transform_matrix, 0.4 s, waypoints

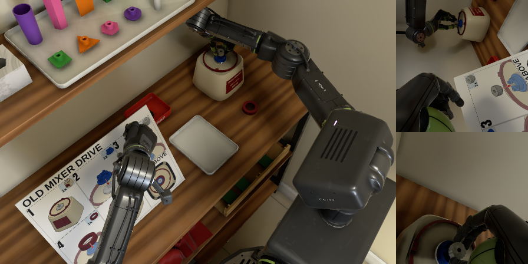R 586 -432 166, 1 0 -100, -39 -92 -1, 17, tips 15 31 124, 23 64 125, 6 62 124, -10 43 56, -22 42 51. L 512 94 294, 69 5 -72, -8 100 0, 30, tips 15 -15 124, 15 -78 126, 7 -43 74, -10 -40 66, -21 -39 60. Base. Camera 75 409 1144, 32 -45 -84, -80 -60 1
right matrix: 0.921 -0.389 0.012 0.586 -0.389 -0.921 0.004 -0.432 0.010 -0.009 -1.000 0.166; gripper: 0.017; thumb: 0.015 0.031 0.124; index: 0.023 0.064 0.125; middle: 0.006 0.062 0.124; ring: -0.010 0.043 0.056; little: -0.022 0.042 0.051
left matrix: -0.722 -0.081 0.687 0.512 -0.060 0.997 0.055 0.094 -0.689 -0.002 -0.724 0.294; gripper: 0.030; thumb: 0.015 -0.015 0.124; index: 0.015 -0.078 0.126; middle: 0.007 -0.043 0.074; ring: -0.010 -0.040 0.066; little: -0.021 -0.039 0.060
base: 0.000 0.000 0.000

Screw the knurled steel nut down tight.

right matrix: 0.990 0.142 0.007 0.587 0.142 -0.990 0.009 -0.431 0.008 -0.008 -1.000 0.166; gripper: 0.032; thumb: 0.015 0.022 0.124; index: 0.023 0.072 0.125; middle: 0.006 0.072 0.125; ring: -0.009 0.040 0.060; little: -0.022 0.041 0.055
left matrix: -0.723 -0.072 0.687 0.512 -0.054 0.997 0.049 0.093 -0.689 -0.002 -0.725 0.294; gripper: 0.031; ring: -0.010 -0.041 0.066; little: -0.021 -0.039 0.059
base: -0.001 0.000 0.000
